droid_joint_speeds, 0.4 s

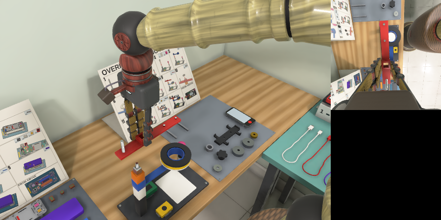R joints -19 -12 22 99 -1 71 110, 448 143 290, 1 -1 -100, -100 0 -1, 27. Torso joints 63. Base. Camera 32 440 795, 57 -52 -64, -67 -74 0

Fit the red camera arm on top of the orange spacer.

[-0.23, -0.04, 0.04, 0.08, 0.00, -0.08, 0.23, 0.86, 0.000, 0.000, 0.000, 0.000]
